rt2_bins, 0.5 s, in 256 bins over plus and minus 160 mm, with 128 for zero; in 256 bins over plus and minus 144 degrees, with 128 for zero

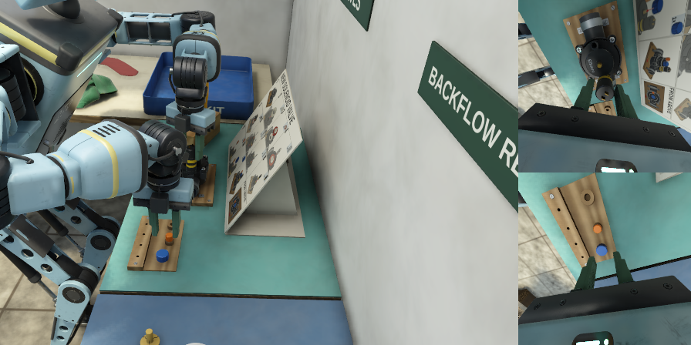R 414 -329 81, 0 0 -100, 100 -2 0, 32. L 429 -78 124, 0 0 -100, 91 -42 0, 37. Base. Camera 580 -1047 703, 2 84 -54, 100 3 8

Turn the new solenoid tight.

0 128 128 128 128 128 128 182 129 128 128 128 128 183 169 128 128 128
